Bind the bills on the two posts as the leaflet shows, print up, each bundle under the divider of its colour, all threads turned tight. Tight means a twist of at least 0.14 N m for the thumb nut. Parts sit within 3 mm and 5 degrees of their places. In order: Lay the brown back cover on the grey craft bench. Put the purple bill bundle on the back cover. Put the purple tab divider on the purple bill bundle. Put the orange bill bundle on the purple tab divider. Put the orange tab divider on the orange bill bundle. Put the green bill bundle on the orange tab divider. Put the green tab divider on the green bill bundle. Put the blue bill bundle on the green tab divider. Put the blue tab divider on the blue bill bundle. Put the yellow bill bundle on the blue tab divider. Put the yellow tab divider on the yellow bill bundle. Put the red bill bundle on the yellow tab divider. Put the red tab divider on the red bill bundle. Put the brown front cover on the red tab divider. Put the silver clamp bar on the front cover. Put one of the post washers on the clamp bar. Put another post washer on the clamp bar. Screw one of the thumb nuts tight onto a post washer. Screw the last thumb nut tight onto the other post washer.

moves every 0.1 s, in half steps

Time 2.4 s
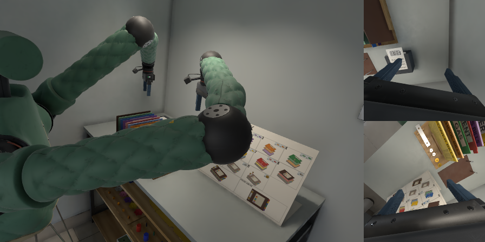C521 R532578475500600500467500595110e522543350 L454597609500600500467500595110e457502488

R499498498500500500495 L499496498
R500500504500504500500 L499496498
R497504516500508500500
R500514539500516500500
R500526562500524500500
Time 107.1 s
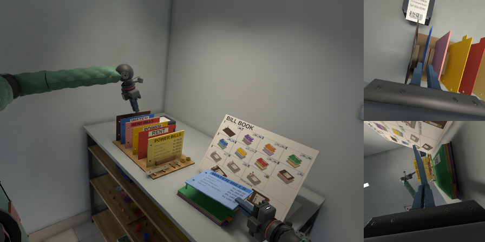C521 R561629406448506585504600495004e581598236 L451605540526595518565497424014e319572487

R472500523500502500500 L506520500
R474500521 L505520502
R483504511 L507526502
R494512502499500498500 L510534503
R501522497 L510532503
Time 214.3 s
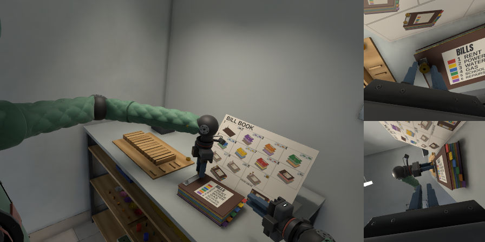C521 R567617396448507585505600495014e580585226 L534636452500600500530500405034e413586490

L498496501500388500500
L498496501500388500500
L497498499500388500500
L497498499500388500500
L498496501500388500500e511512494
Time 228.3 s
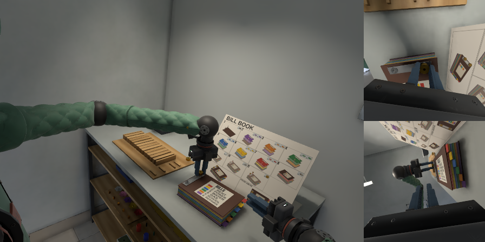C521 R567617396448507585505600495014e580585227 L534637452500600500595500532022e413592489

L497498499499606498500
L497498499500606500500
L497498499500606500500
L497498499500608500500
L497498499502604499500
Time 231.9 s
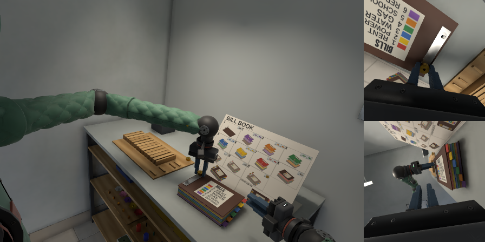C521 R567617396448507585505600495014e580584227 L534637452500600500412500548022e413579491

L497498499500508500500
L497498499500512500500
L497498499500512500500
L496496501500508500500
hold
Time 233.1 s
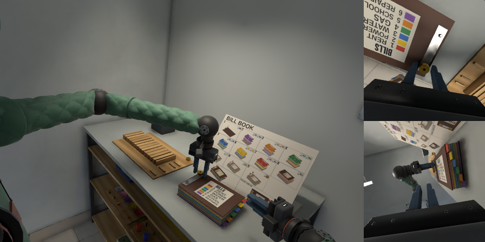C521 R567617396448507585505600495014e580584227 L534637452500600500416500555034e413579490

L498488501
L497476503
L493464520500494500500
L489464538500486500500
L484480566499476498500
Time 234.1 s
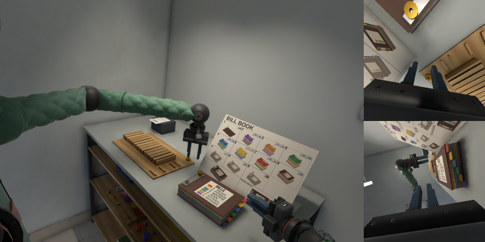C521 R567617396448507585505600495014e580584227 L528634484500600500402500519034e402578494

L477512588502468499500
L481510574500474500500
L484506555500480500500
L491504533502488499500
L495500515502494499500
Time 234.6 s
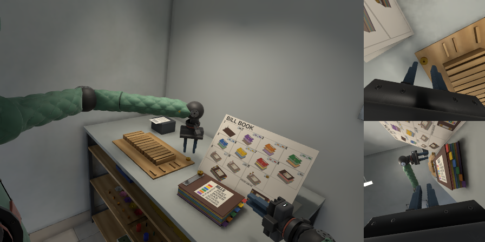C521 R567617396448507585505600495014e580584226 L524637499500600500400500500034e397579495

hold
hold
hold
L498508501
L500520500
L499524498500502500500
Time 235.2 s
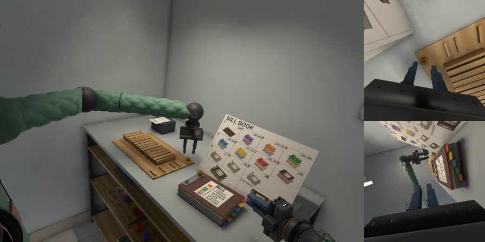C521 R567617396448507585505600495014e580584226 L524639499500600500400500499034e397580495

L499522498
L499522498
L497524499
L497524499
L498522501
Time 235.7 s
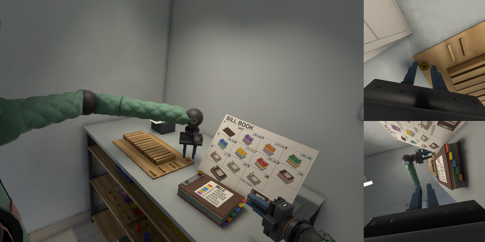C521 R567617396448507585505600495014e580584226 L525646499500600500400500500034e398583494

L498512501
hold
hold
L497496499497500499466
hold
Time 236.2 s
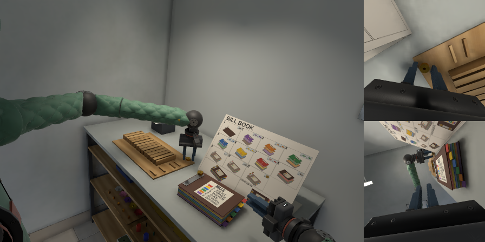C521 R567617396448507585505600495014e580584226 L525648499500600499400500500025e398584494

L498498501500500500500
hold
L497494499
L497484499
L497466499
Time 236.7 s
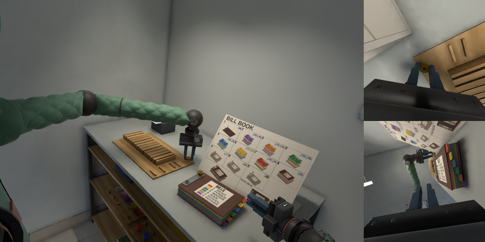C521 R567617396448507585505600495014e580584226 L525647499500600500400500500024e398583494

L496440491500496500500
L495424476500492500500
L493438441500480500500
L491460407500468500500
L489474391500462500500e518496497
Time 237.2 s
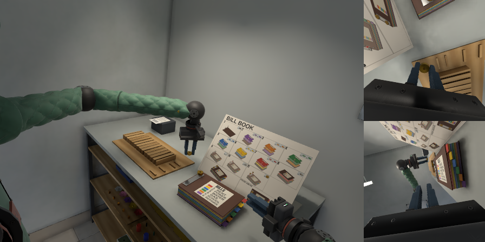C521 R567617396448507585505600495014e580584226 L524633484500600501402500482024e397578495

L489476391500462500500
L489478391498462501500
L490478388498460501500
L489478386500460500500
L488478389500462500500
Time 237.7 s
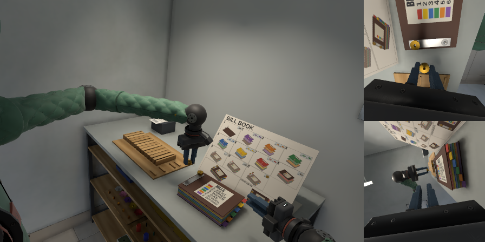C521 R567617396448507585505600495014e580585226 L522627454500600501414501448024e401577494

L489480397498464501500
L492486409498468501500
L493502443500480500500
L496516472500490500500
L497514493
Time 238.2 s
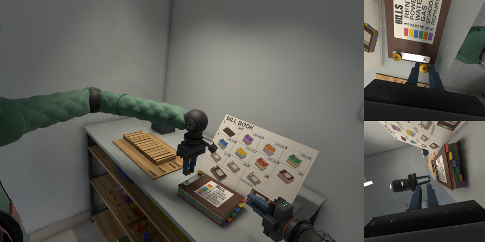C521 R567617396448507585505600495014e580585227 L520628438499600501427500432024e407579493

hold
hold
hold
L497506499
L498516501499500498500
L498520501
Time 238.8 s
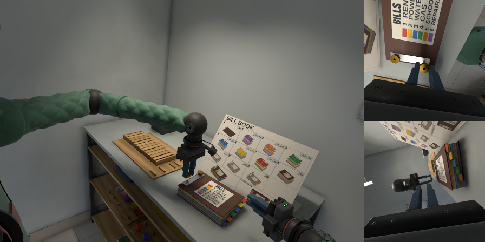C521 R567617396448507585505600495014e580585227 L521631438500600500426500432024e407580492

L498518501499502498500
L498514501
L498508501
L497506499
L497506499
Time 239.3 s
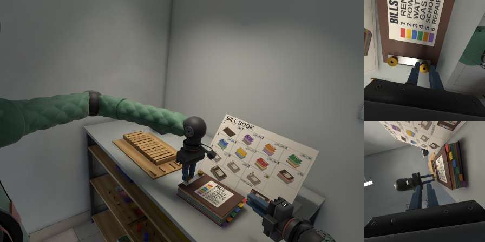C521 R567617396448507585505600495014e580585227 L521634438500600500426500433024e406582492

L497508499
L496506501
L496504500
Le509500496
hold
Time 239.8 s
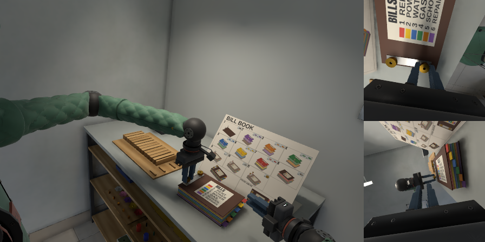C521 R567617396448507585505600495014e580584227 L521635438500600500426500433024e406583492

hold
L498500501500544500500
L498500501500588500500
L498500501500606500500
L498500501500610500500
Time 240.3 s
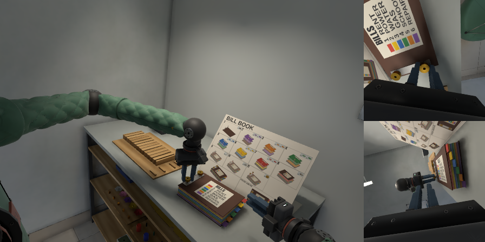C521 R567617396448507585505600495014e580584227 L521635438500600500401500488024e406581492

L498500501500610500500
L498500501500608500500
L498500501500610500500e510492498
L498500501500612500500
L498500501502612499500
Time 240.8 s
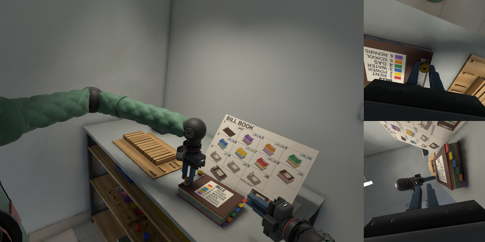C521 R567617396448507585505600495014e580585227 L520635438500600500437500577024e407579493

L498500501502608499500
L498500501500608500500
L498500501500600500510e506492500
L497500499500558500500
L497500499500504500500
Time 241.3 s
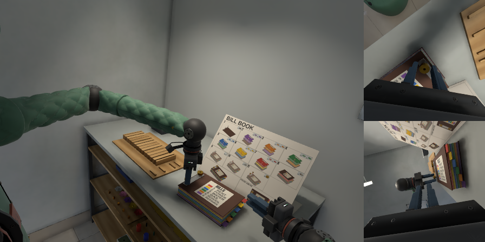C521 R567617396448507585505600495014e580585227 L521636438500600500506500600034e407576493

L498496501500448500500
L498496501500408500500
L497498499500392500500
L497498499500388500500
L496498501500390500500
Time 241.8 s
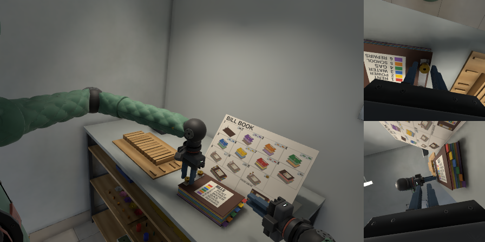C521 R567617396448507585505600495014e580585226 L521636438500600500427500569034e407579493

L496496501500388500500
L497496499500390500500e506508498
L497498499500388500500
L498498501502390499500
L498498501500386500500
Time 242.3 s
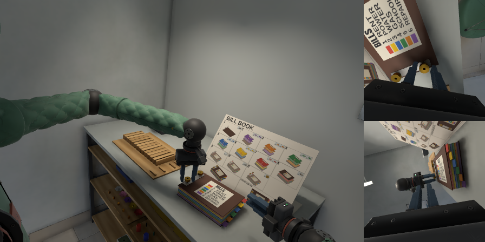C521 R567617396448507585505600495014e580585227 L521636438500600500404500473034e406581493

L497496499499390498500
L497498499500388500500
L498498501500388500500
L498498501500390500500e509514495
L496498501500388500500
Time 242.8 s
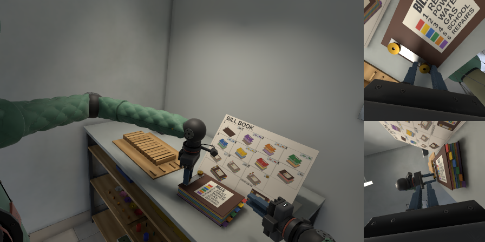C521 R567617396448507585505600495014e580585227 L521636438500600500474500403034e406585492

L497496499500388500500
L497498499500390500500
L497498499500388500500e506512498
L498498501500390500500
L498496501500390500500
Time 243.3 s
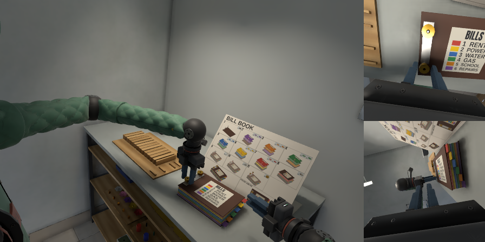C521 R567617396448507585505600495014e580585227 L521636438500600500570500428034e406587492

L497496499500388500500
L496498500500390500500
L496498500500388500500
L498498501500386500500
L498498501500388500500
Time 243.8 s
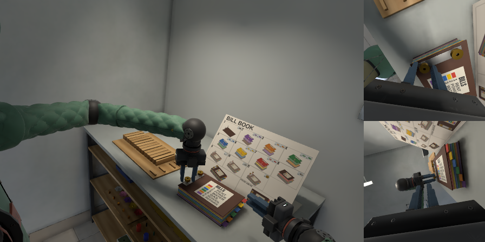C521 R567617396448507585505600495014e580585227 L521636438500600500597500523034e406592491

L498498501500398500466e509514495
L497496499500440500500
L497496499500494500500
L497498499500552500500
L497498499500592500500
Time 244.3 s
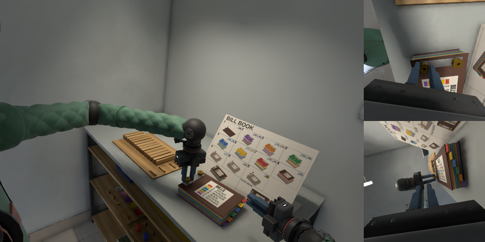C521 R567617396448507585505600495014e580585227 L521636438500600500594500533024e406593491

L498498501500610500500
L498498501500612500500
L498498501500610500500
L498498501500610500500e505482502
L498498501500614500500
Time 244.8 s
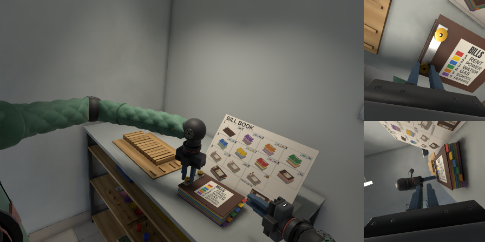C521 R567617396448507585505600495014e580585227 L521636438500600499577500436024e406589491

L498498501502612499500
L498498501501610497500
L497498499500612500500
L497498499500612500500
L497498499500610500500
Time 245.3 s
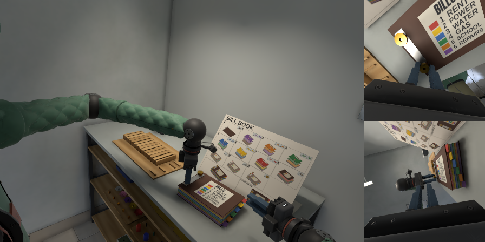C521 R567617396448507585505600495014e580585227 L521636438500600500484500401024e406585492

L497498499499612498500
L497498499499612498500e506486500
L497498499500612500500
L497498499500610500500
L497498499500612500500
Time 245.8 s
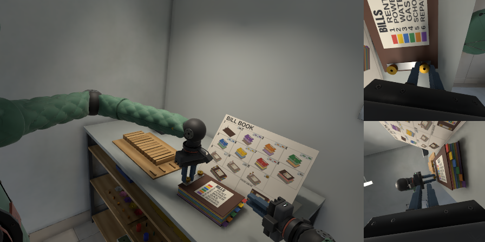C521 R567617396448507585505600495014e580585227 L521636438500600500407500462024e406582492

L497498499500614500500
L497498499500612500500
L497498499500612500500
L497498499500610500500
L497498499499612498500e504490500
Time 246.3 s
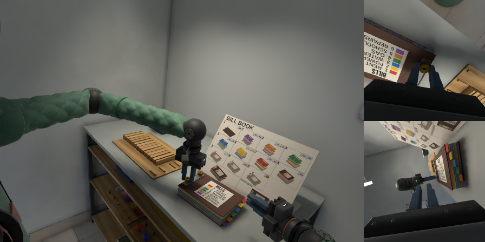C521 R567617396448507585505600495014e580585227 L521636438500600500421500561024e407580493

L497498499499612498500
L497498499500612500500
L497498499500612500500
L497498499500602500500
L497498499500566500500
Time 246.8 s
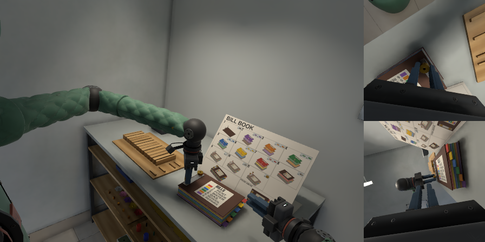C521 R567617396448507585505600495014e580585226 L521636438500600500506500600024e407577493

L497498499500524500500
hold
hold
L498498501500492500510
L498498501500478500500
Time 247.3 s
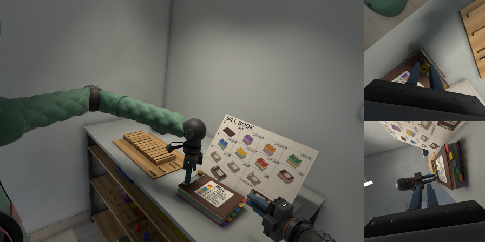C521 R567617396448507585505600495014e580585226 L521636438500600500506500600024e407577493

L498498501500442500500
L498498501500408500500e506506498
L496498500500392500500
L496496500500388500500
L497498499500386500500
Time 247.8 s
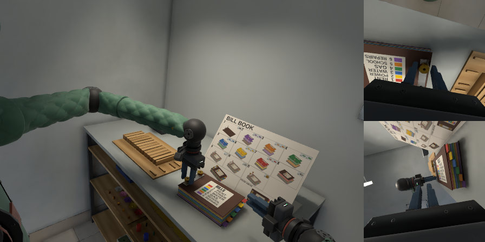C521 R567617396448507585505600495014e580585227 L520636438500600500428500569034e406578493

L498498501500386500500
L498498501500388500500
L498498501500388500500
L497496499500390500500e507508497
L496498500500390500500
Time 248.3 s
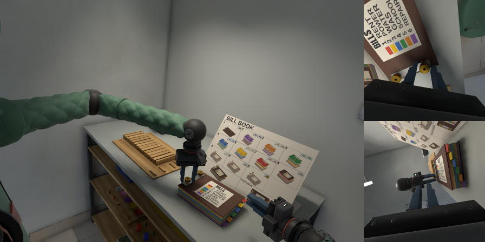C521 R567617396448507585505600495014e580585227 L521636438500600500404500473034e406581492

L498496501502386499500
L498498501500388500500
L497496499499390498500
L496498500500388500500
L496498500500386500500
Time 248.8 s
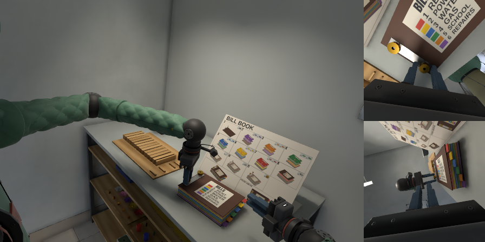C521 R567617396448507585505600495014e580585227 L520636438500600500474500404034e406585492

L498498501500390500500e507510497
L498498501500388500500
L498496501500390500500
L497496499500388500500
L497498499500388500500
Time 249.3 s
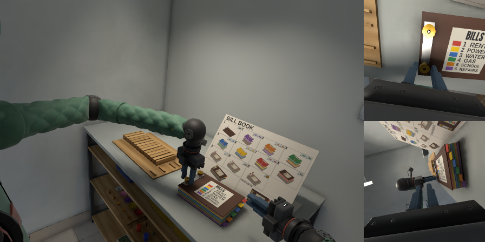C521 R567617396448507585505600495014e580585226 L520636438500600500570500428034e406588492

L497498499500390500500
L498498501500388500500
L498498501500390500500
L498498501500388500500
L497496499500388500500e508518493
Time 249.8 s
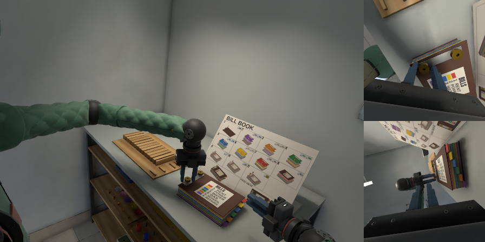C521 R567617396448507585505600495014e580585227 L521636438500600500597500524034e406593491

L497498499500398500466
L496498500500444500500
L496500501500496500500
L498496501500552500500
L498496501500592500500
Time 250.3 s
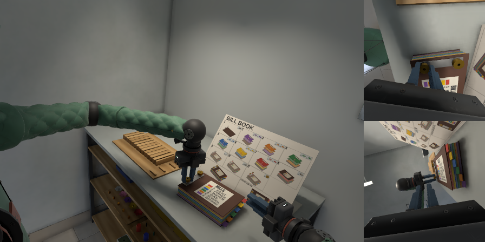C521 R567617396448507585505600495014e580584227 L520636438500600500594500533022e406594490

L498496501500612500500e508478504
L498496501500610500500
L498496501500612500500
L498496501500612500500
L498496501499612498500
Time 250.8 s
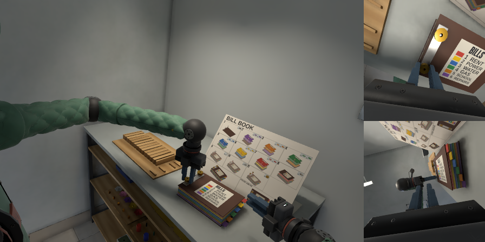C521 R567617396448507585505600495014e580585227 L521636438500600500577500436022e406589491

L498496501499612498500
L498496501502614499500
L498496501502610499500e508488499
L498496501499610498500
L498496501499612498500
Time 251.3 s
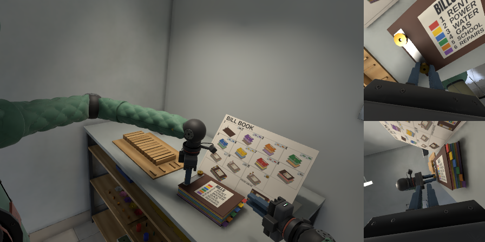C521 R567617396448507585505600495014e580584227 L521636438500600500484500401022e406586492

L497496499502612499500
L497496499500612500500e510488498
L497496499500610500500
L498496501499612498500
L498496501500614500500
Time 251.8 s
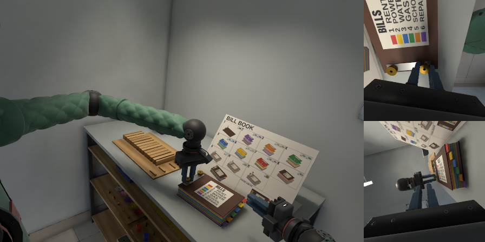C521 R567617396448507585505600495014e580584227 L521636438500600500407500464022e406582492

L498496501500612500500
L497496499500610500500
L497496499499612498500e510490498
L497496499499612498500
L497496499502610499500
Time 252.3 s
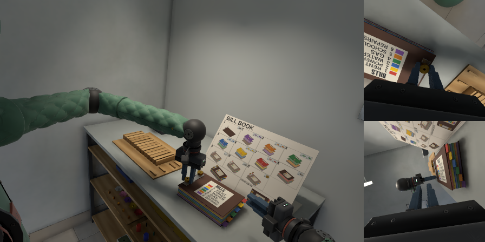C521 R567617396448507585505600495014e580585227 L521637438500600500421500561022e406579493

L498496501500610500500
L497496499500612500500
L498498501499610498500e506490500
L497498499500604500500
L498496501502566499500
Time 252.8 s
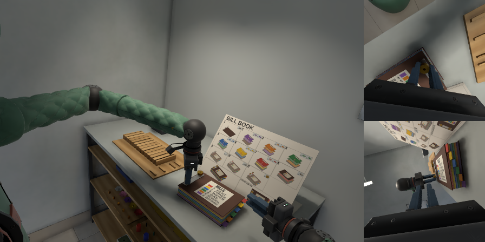C521 R567617396448507585505600495014e580585226 L521637438500600500506500600022e407576493

hold
hold
hold
L498496501500492500512
L498496501500478500500
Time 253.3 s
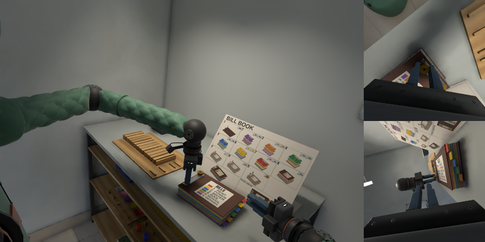C521 R567617396448507585505600495014e580585226 L521637438500600500506500600028e407576493

L498496501499444498500
L497498499499408498500
L496498500500392500500
L497498499500388500500
L497498499500390500500
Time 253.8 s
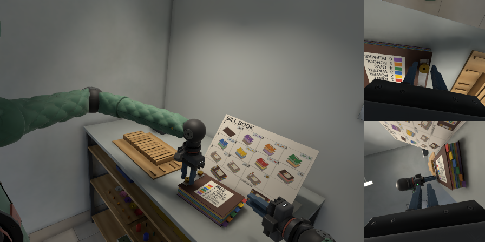C521 R567617396448507585505600495014e580585226 L521636438500600500428500569034e406579493

L497498499500386500500
L498498501500388500500e506508498
L498498501500390500500
L498496501500388500500
L497498499500388500500
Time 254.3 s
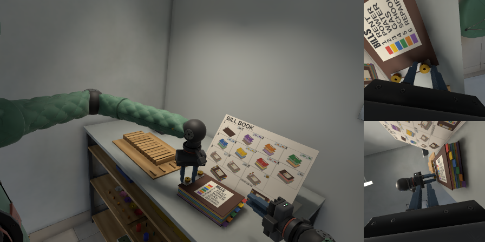C521 R567617396448507585505600495014e580585226 L521636438500600500404500472034e407581493

L497498499499388498500
L496498500499390498500
L496496501500388500500
L498496501500386500500e511514494
L497498499500390500500
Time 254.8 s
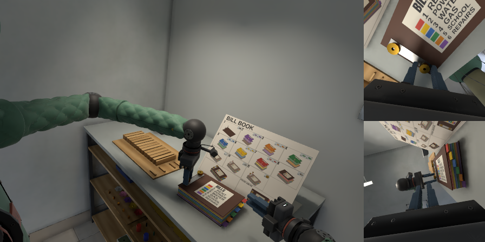C521 R567617396448507585505600495014e580585227 L521636438500600500474500403034e406584492

L497498499500388500500
L497498499500388500500
L498496501500386500500e506512498
L496498501500386500500
L498496501500390500500
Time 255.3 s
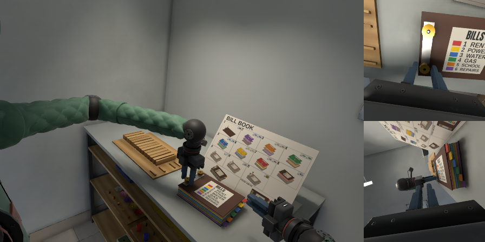C521 R567617396448507585505600495014e580585227 L520637438500600500570500428034e406587492

L497498499500388500500
L497498499500388500500
L497498499500388500500
L498496501500386500500
L498496501500386500500e505514496
